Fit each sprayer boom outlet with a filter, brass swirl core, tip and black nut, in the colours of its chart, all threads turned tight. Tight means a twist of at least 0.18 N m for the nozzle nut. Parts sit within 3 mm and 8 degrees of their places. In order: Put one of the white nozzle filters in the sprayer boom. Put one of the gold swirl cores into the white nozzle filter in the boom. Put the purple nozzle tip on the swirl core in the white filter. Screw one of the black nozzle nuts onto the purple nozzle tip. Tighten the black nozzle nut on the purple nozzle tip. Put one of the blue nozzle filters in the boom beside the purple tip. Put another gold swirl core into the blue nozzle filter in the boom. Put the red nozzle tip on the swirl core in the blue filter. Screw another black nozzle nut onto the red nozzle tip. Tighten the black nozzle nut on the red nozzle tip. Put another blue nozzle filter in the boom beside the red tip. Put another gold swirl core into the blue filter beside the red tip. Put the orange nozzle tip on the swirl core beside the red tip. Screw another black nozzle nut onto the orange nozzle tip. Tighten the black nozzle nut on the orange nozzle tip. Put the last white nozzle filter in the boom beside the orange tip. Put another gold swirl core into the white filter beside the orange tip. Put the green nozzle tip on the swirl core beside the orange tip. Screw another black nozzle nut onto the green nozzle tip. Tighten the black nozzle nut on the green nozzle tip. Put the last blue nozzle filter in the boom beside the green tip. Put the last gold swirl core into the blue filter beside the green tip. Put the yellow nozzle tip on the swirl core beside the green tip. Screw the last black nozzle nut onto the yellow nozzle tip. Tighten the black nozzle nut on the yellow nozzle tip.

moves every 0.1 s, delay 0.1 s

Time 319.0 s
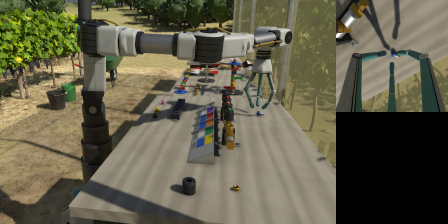C518 R598585528500600500598500522037t500475699i522512700m479512700e530517469

R499499501
hold
R499500500500499500500
R498503500500497500500
R498511500
R498522500500497500500
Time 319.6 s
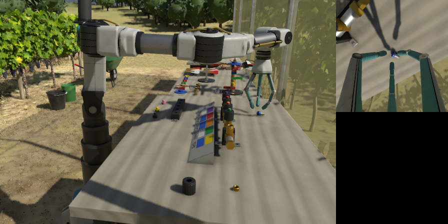C518 R599585528500600500597500524037t500475699i522512700m479512700e530517469

R498524500
R499517500
R499507500500500500500
hold
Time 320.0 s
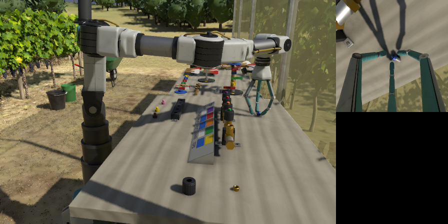C518 R598592528500600500596500527037t500475699i522512700m479512700e530520469

hold
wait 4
Ri495497501m505497501
hold
Ri494497501m505497501
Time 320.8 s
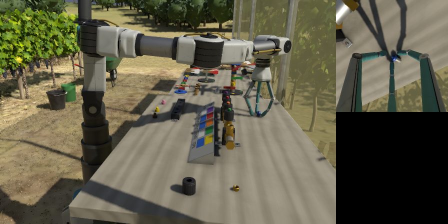C518 R598593527500600500596500527036t500475699i521512700m479512700e530520469

Ri493496500m507496500
Ri492496499m508496499
Ri492495499m508495499
Ri491496498m509496498
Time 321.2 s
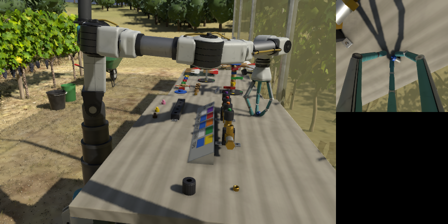C518 R598593527500600500596500527025t500475699i514508701m486508701e530520469

hold
Ri491499498m509499498
hold
R498499501
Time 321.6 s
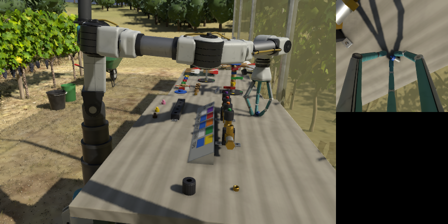C518 R598593527500600500596500527023t500475699i514505701m486505701e530520469

hold
hold
hold
R499492501
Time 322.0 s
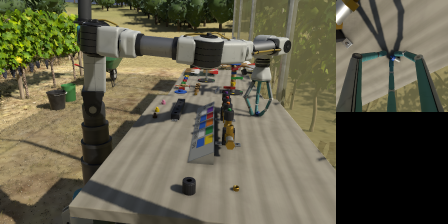C518 R598593527500600500596500527023t500475699i514506701m486506701e530520469

R499485501499502500500
R499475501499507500500
R498467501499512500500
R497460500500517500500
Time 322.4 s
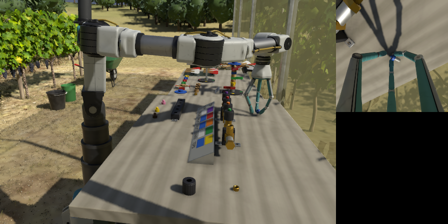C518 R598591527500600500597500526024t500475699i514506701m486506701e530519469

R495456500500521500500
R490456498500523500500
R485458496500524500500
R477462493500524500500
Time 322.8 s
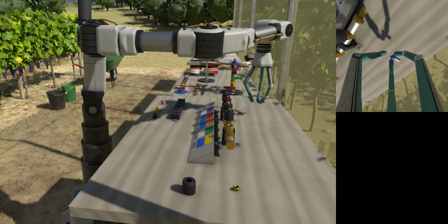C518 R597577527500600500600500503024t500475699i514506701m486506701e530513469

R472466491500525500500
R466472489500525500500
R462477488500524500500
R459483487500524501500
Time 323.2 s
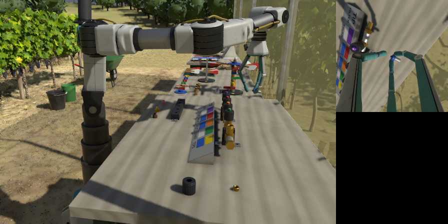C518 R590565524500600500597500475024t500475699i514506701m486506701e528509461

R458488486500524501500e488498469
R457492486500524501500
R457494486500524501500
R456496486500524501500
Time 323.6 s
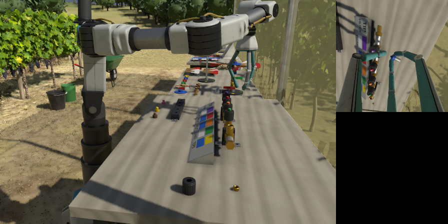C518 R578561520500600500588500453024t500475699i514506701m486506701e524508450

R456498486500525501500
R456501486499525500500
R456502486499525500500
R456503486500524501500
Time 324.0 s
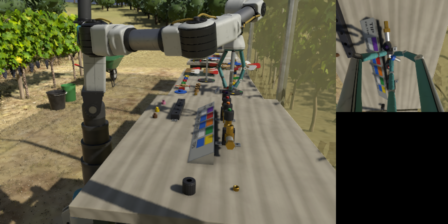C518 R564560516500600500572500431024t500475699i514506701m486506701e519509440

R457504486500524501500
R457506486500524501500
R457507487500524501500
R457508487500524500500
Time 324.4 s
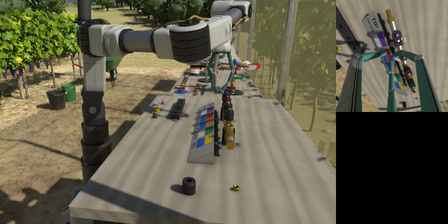C518 R549562510500600500548500412024t500475699i514506701m486506701e513511432

R458509487500525500500
R458510487500525500500e477501475
R460511487500523501500
R471508491500516501500
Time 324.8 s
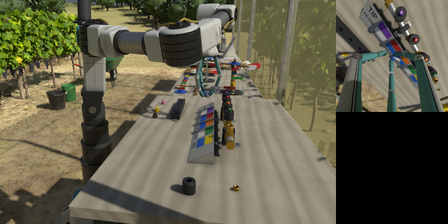C518 R537565506501600500525500403024t500475699i514506701m486506701e507512424

R483504496500509501500
hold
hold
hold
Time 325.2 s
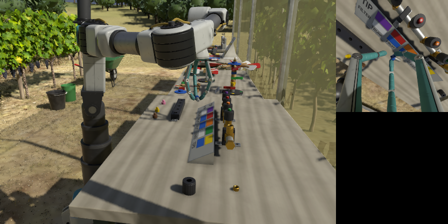C518 R528568503500600500508500400024t500475699i514506701m486506701e503512420

hold
R487504496500508500500
R475509491499515500500
R465514488499521500500
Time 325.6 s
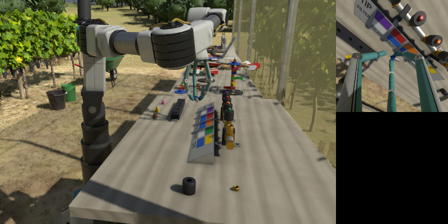C518 R527569502500600500504500400024t500475699i514506701m486506701e503512420

R463516488500523500500
R469516491500524500500
R477515493501523500500
R486510495507517498500
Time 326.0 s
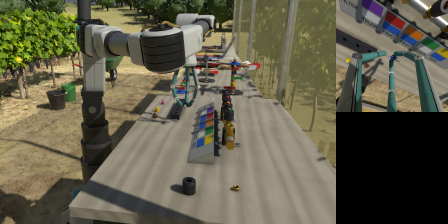C518 R516574498500600500478500402024t500475699i514506701m486506701e496514414

R492506496513509496500
R495503496518504494500
R496501496521501493500
R497501496521500492500
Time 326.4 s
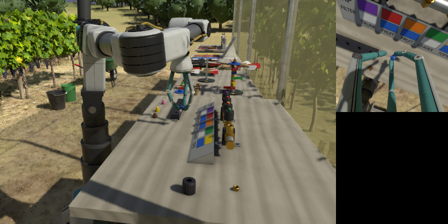C518 R514577498505599514467514407024t500475699i514506701m486506701e485514406

R498501496522500492500
R498502497521500492500
R498503497522500492500
R498505497521500492500e428487487
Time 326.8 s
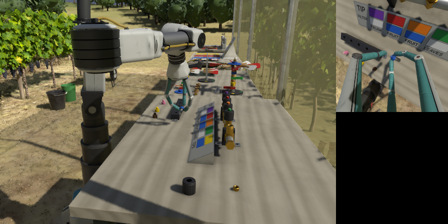C518 R514577498513592537470539413024t500475699i514506701m486506701e461511396

R498505497522500492500
R498506497522500492500
R499506497522500492500
R499507497521501492500
